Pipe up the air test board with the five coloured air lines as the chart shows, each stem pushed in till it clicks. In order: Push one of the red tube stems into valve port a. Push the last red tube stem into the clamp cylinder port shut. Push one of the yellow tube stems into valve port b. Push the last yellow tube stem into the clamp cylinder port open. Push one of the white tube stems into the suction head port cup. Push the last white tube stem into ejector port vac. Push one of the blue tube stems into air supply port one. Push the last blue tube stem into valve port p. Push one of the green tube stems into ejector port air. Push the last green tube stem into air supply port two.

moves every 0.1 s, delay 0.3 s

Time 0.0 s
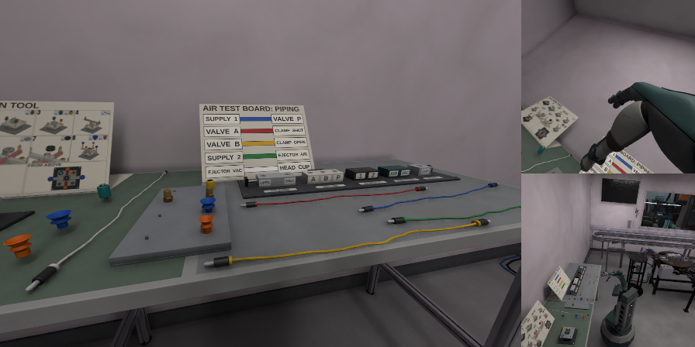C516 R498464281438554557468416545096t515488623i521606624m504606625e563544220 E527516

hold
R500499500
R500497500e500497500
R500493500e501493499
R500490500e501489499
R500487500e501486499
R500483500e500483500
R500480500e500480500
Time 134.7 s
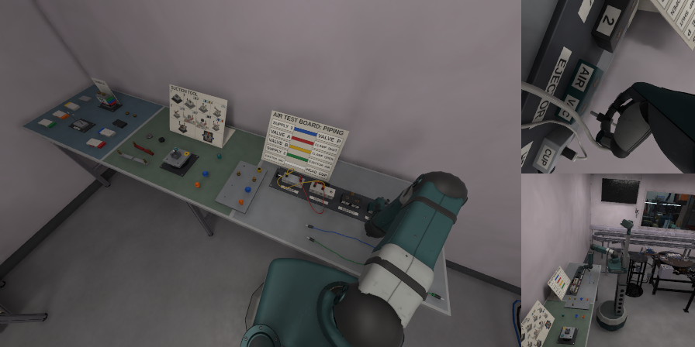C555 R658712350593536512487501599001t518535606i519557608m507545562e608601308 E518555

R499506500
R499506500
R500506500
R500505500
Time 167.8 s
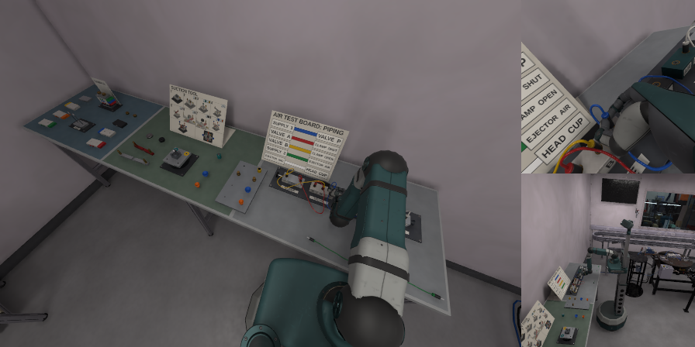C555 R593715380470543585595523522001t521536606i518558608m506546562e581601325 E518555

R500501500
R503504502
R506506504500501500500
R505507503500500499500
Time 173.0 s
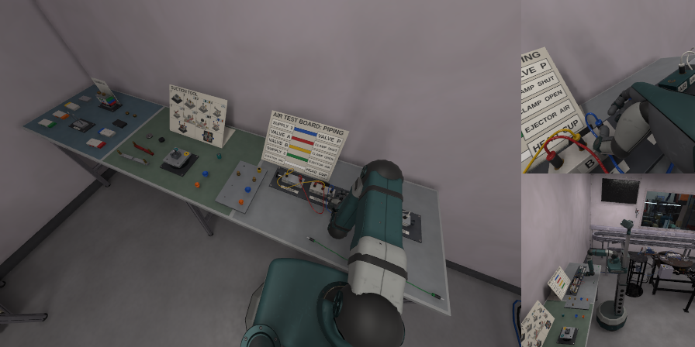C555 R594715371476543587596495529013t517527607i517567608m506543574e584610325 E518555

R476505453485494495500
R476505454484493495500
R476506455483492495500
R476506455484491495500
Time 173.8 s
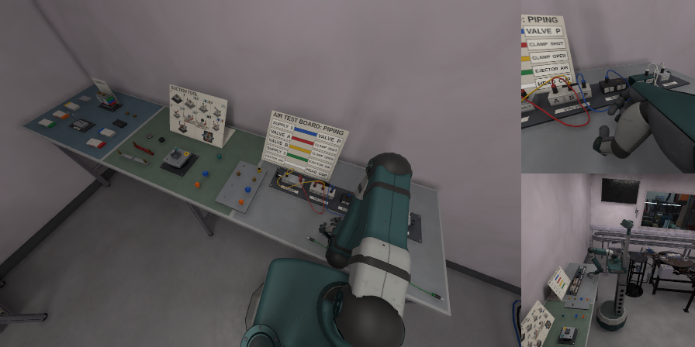C555 R577716331473577559589497545013t517527607i517567608m506543574e584602324 E518555

R487515475494496499500
R493510488
R497504496498499500500
hold
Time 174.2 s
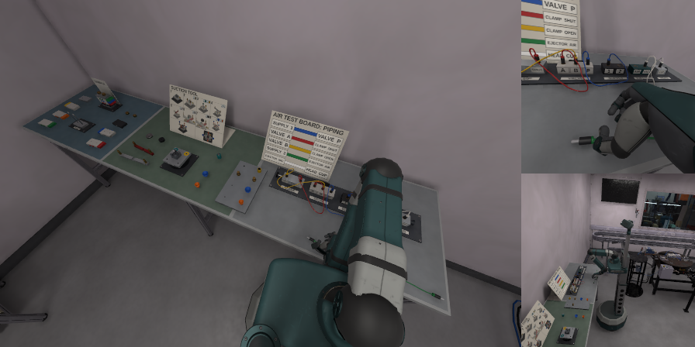C555 R568721314472586543584501554013t517527607i517567608m506543574e583608326 E518555

hold
R494506508500496500500
R488512514500493500500
R487518514500493500500
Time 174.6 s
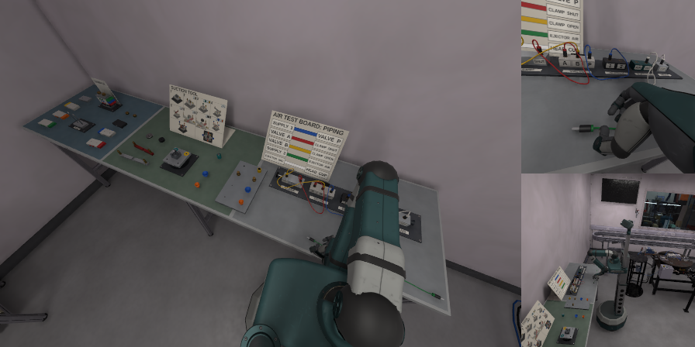C555 R567723312471587541583502555013t517527607i517567608m506543574e582612326 E518555

R490521510500495500500
R494520506
R498516502500499500500
R499509501
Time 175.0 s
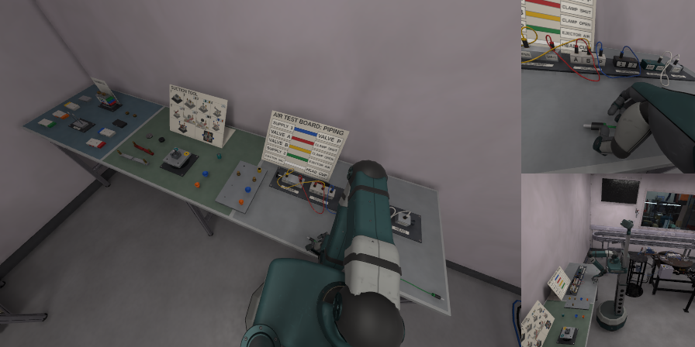C555 R563729316468587538579502562013t517527607i517567608m506543574e577614328 E518555

hold
hold
Rt500505500i500496501
hold
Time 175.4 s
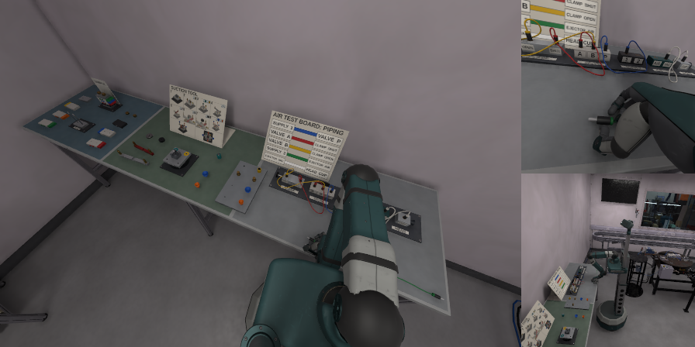C555 R562734318467587538577502563013t518527606i518567607m506543574e574619329 E518555

Ri500496501
Ri500496501
Ri500496500
Rt499498500i500496500
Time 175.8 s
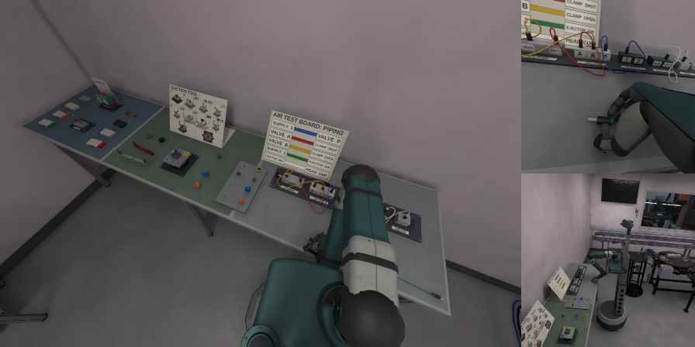C555 R562734318467587538577501563008t518531606i518564607m506543574e574619329 E518555

Rt499496500i500496501
Ri500496501
Ri500496501
Ri501496501
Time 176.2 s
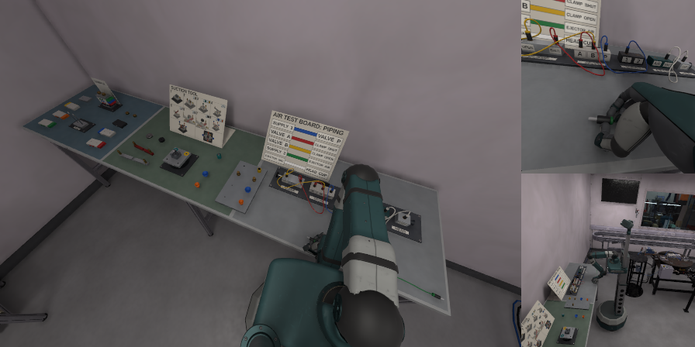C555 R562734318467587538577501563005t518531606i518560607m506543574e574619329 E518555

Ri500496501
Rt500503499i500498499
Rt501512496i502492494m500500497
Rt502520491i503486489
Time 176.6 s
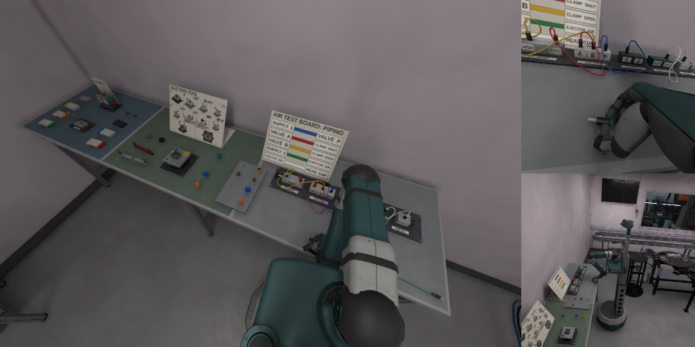C555 R562734318467587538577502563006t518529606i519556607m506543574e574619329 E518555

Rt501519490i503484489m500500497
Rt501520489i502481488m500500497
Ri503480487m500500497
Ri504481487m500500497
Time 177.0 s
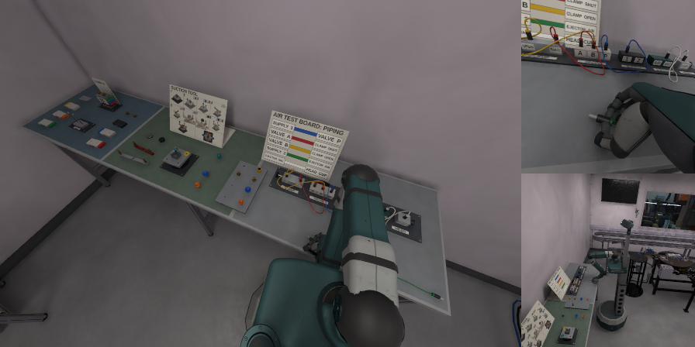C555 R562734318467587537577502563002t519533606i520555607m506543572e574619329 E518555

Rt501519488m500500497
hold
Rm500500497
R501497501500500500500
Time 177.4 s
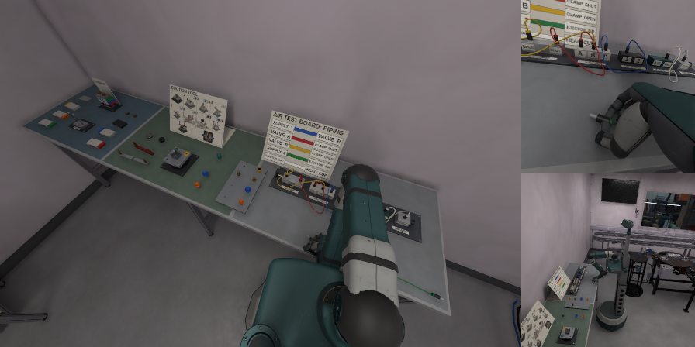C555 R562734318467587538577502563001t519534606i519555607m506543568e574619329 E518555

R502487502500499499500
R506476505500497496500t501517489m500501498
R511468508500495491500t500513492i503484490m500501498
R516467512500493488500t499509494i502488493m500501498
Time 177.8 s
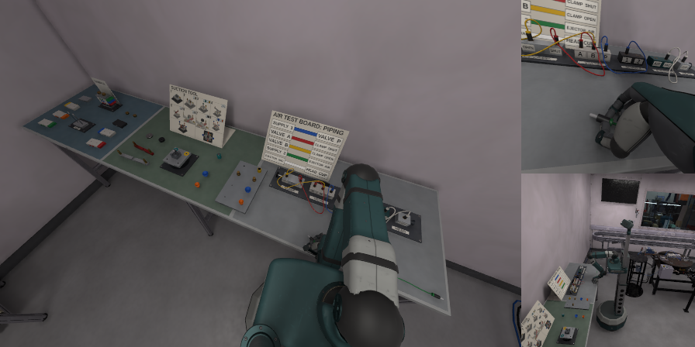C555 R562733318468587538577501564001t519534606i519556608m506543565e574619329 E518555

R520470514500492486500t499507495i502489494m500501498
R522473515499491484500m500501499
R523475515498491484500
R524478516498491484500
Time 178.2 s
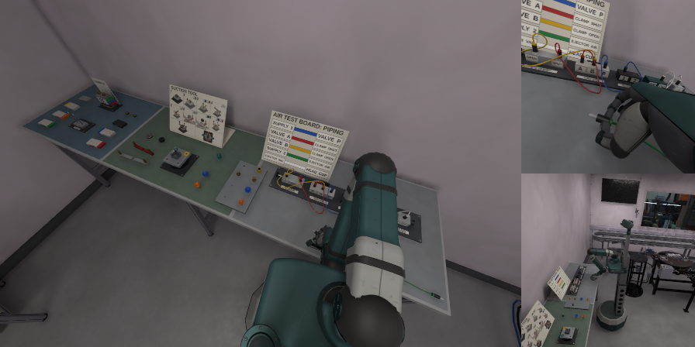C555 R567720322477591535571491569002t518534607i521556608m506545563e577605328 E518555

R525481515498492483500m500500501
R527484515498492483500t502509494
R529486514498493483500t502511493i498487492
R531489514497494483500
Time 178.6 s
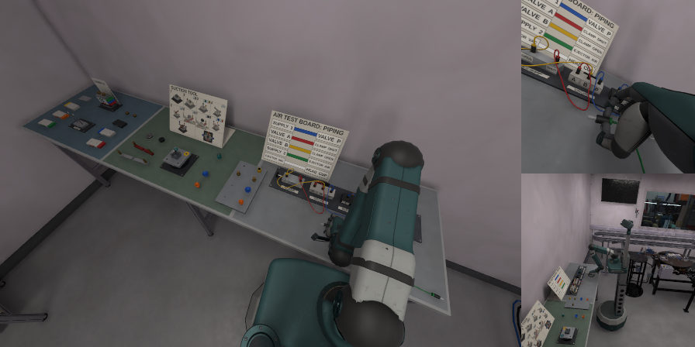C555 R578711328495595530558478578002t517533607i523555608m506545562e581589323 E518555

R532491514496494483500
R532493514496494483500
R532494514496494483500
R532495514495494483500t501513492i503485491
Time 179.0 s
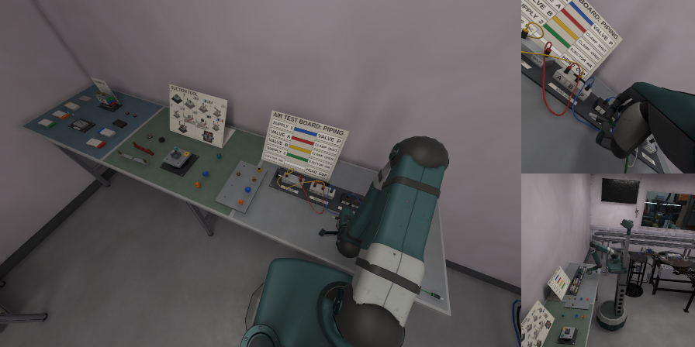C555 R591705334515595527543469585002t518534607i519555608m506545563e586580317 E518555

R532496514495494483500t501515491i504483489
R531498514495494483500t501517489i504482487
R531499514495494483500t502519487i505480485
R531499515494494483500t501517489i504482487
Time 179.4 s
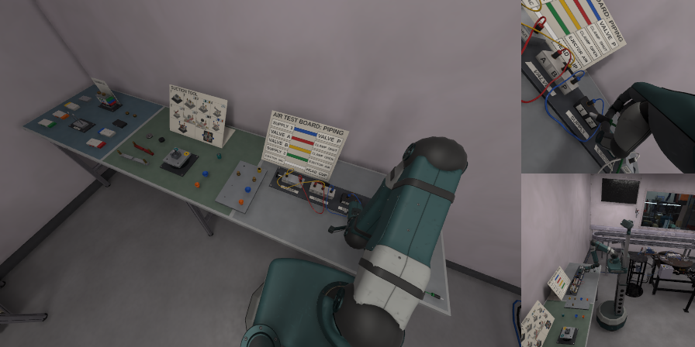C555 R605703340536590523526466590002t519534607i519555608m506545563e589577313 E518555

R530500516494494483500t501515490i504483488
R530500516494494483500t500513492i503485490
R529501516494494484500t501515490i504483488
R529502516493494484500t501517489i504481487
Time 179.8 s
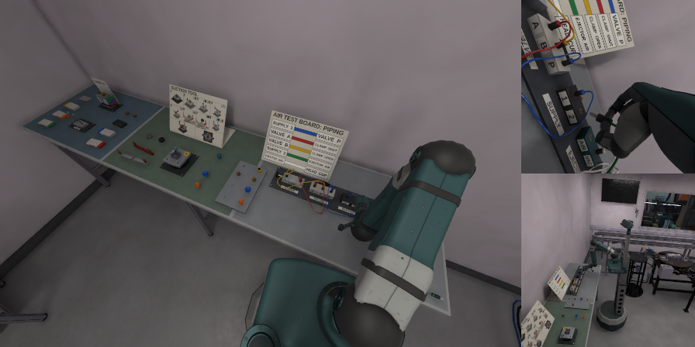C555 R619702346555581520510470595001t519534607i519555608m506545563e593578311 E518555

R529502516493494483500t501519488i504480485
R529502516493495484500
R528503516493495484500
R525506514494496486500
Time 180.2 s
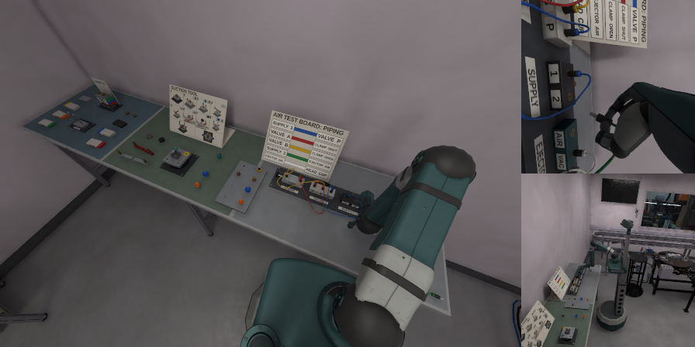C555 R632702353572567518495479598001t519534607i519555608m506545563e596581311 E518555

R520510511495497489500
R513509507497498493500
R506504503499499496500
Rt501517489i504481486
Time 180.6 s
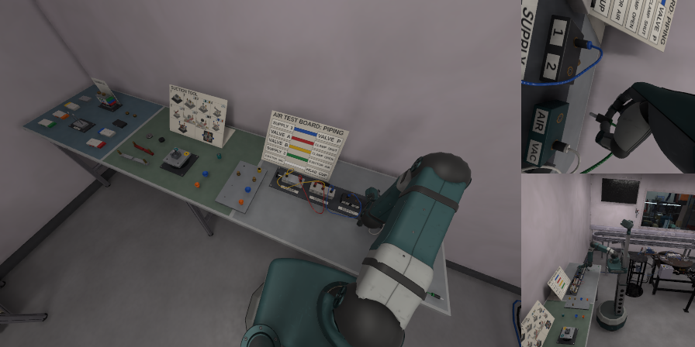C555 R644704359583553518485490598001t519534607i519555608m506545563e599587311 E518555

Rt500513491i503484489m500500499
R499500500t499509494i502488492m500500498
Rt499507495i502489493m500500499
hold
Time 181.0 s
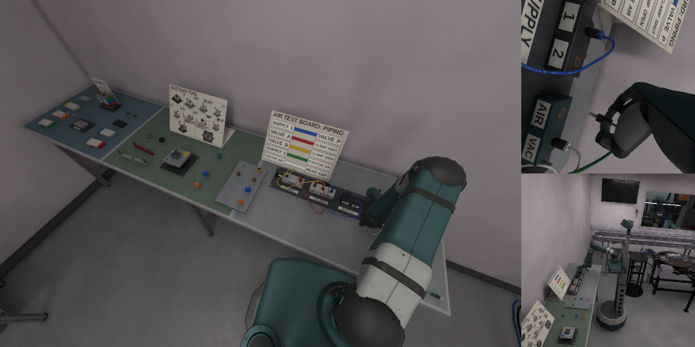C555 R647705360586548518483493598001t519534607i519555608m506545563e601591312 E518555

Rm500500501
hold
hold
R501504495504501497500
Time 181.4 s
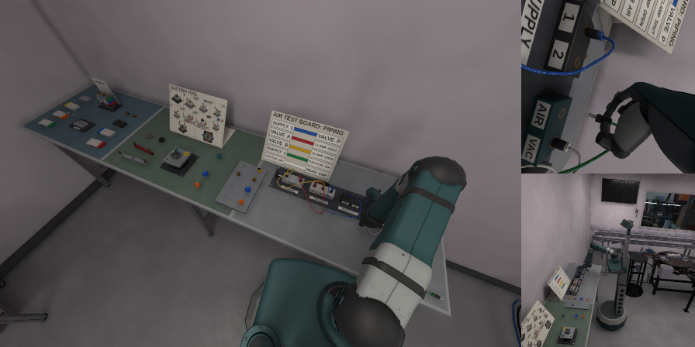C555 R646705360586548518483493598002t518533607i521555609m506545561e600591312 E518555

R501509490507501494500
R501513490507501494500t500509494
R501513493506501496500t500508494i499490493
R500512496
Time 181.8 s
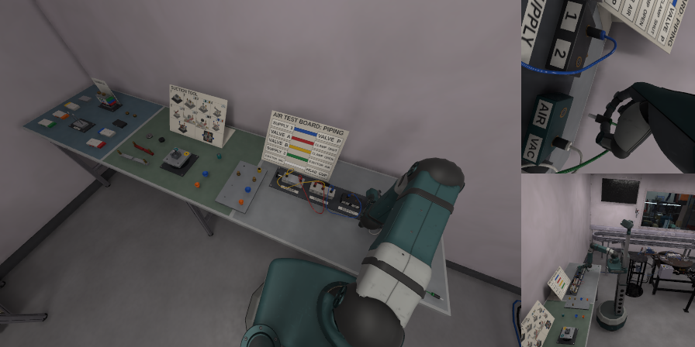C555 R647706359587546519483490598002t518533607i522555609m506545562e601592312 E518555

R500509498501500499500
R500507499
R500506499
R500506500
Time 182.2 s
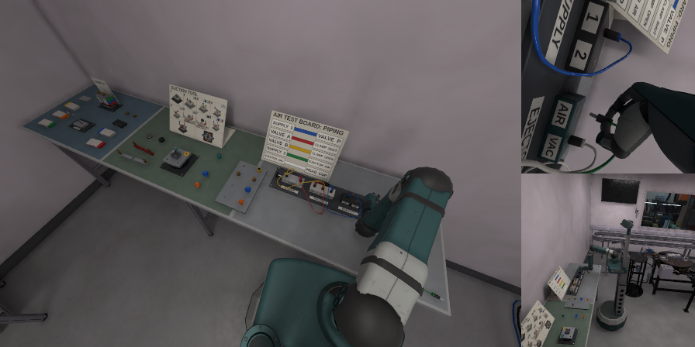C555 R647711356589540521484484597002t518534606i519556608m506545562e603602313 E518555

R500506500
R500506500
R500506500
R499506500
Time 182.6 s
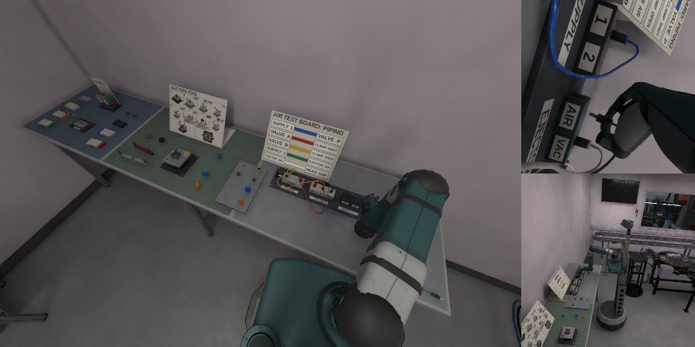C555 R647714356589539521484484597002t518534606i519556608m506545562e603605313 E518555

R498505499
R498505499t501509494i503487492
Rt502511494i503485491
R500504500500500500500t502513492i504483489
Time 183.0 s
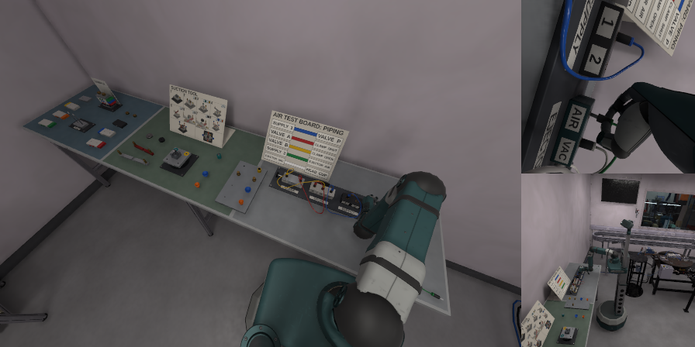C555 R647716356589539521484484597002t517534606i519556608m506545562e604608313 E518555

Rt503515491i504481488
R500502500t503518489i505479485
R500496500
R500490500
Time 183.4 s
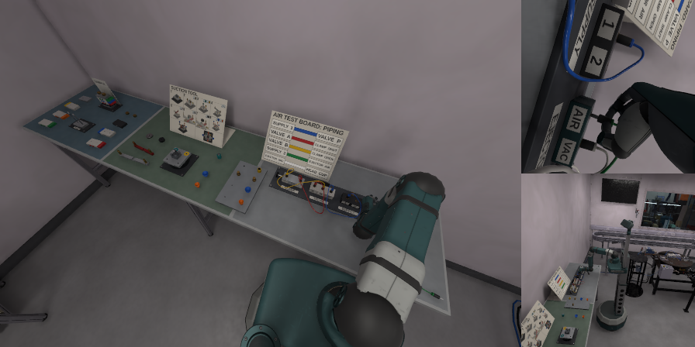C555 R647716356590539522484484597001t517534606i519556608m506545562e603608314 E518555

R500491500t502517489i504481486
R500495500t502513492i504484489
Rt501509495i503487492m500500499
Rt500507495i502489493
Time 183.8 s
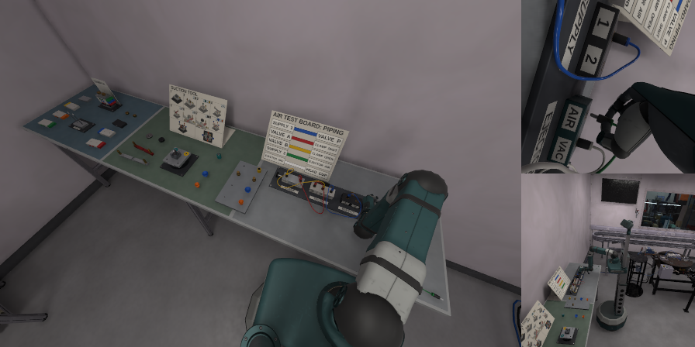C555 R646713356589539521484484597001t517534606i519556608m506545562e603606313 E518555

hold
Rm500500501
hold
hold
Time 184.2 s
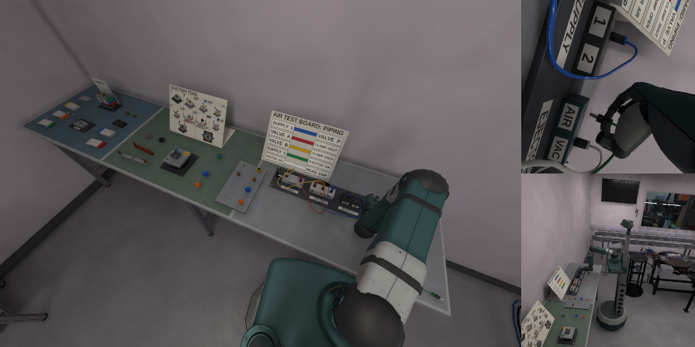C555 R646713356589539522484484597002t518534607i521556609m506545561e603605313 E518555

hold
Rt502507495
hold
hold
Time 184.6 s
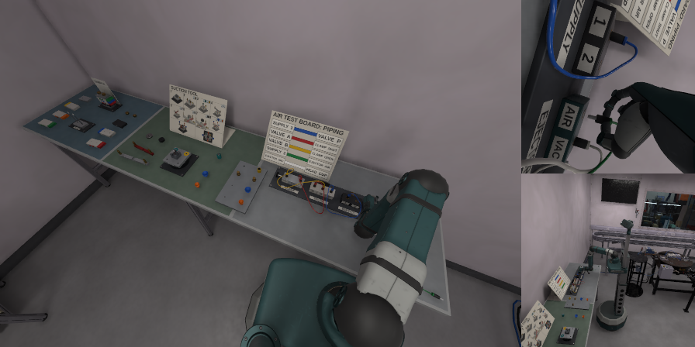C555 R646713356589539522484484597002t517534607i524555608m506545562e603605313 E518555

hold
hold
Rt503508495
hold
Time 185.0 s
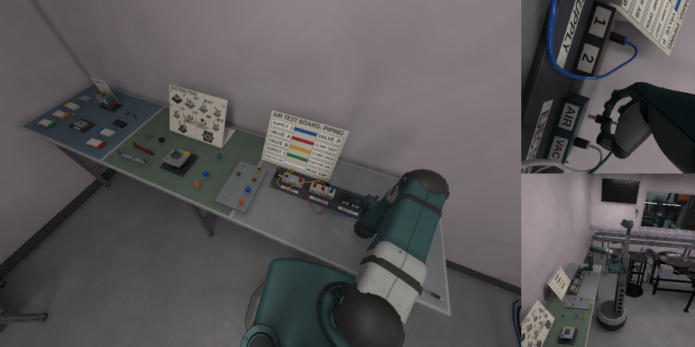C555 R646713356589539522484484597002t517534607i524555608m506545562e603605313 E518555

R502503502
R504507504
R503508503501500501500
R501506501502501502500
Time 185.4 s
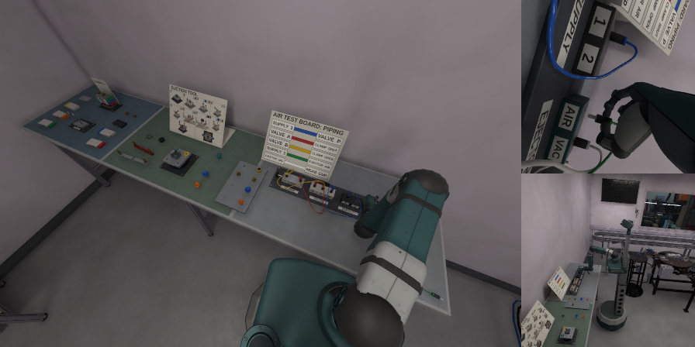C555 R646713356589539522484484597002t517533607i524555608m506545562e603605313 E518555

R499504498505502504500
R498503497507502506500t504509494i497488492
R497504497508502507500t505511492i498486490
R497504497508502506500t505514491i499484489
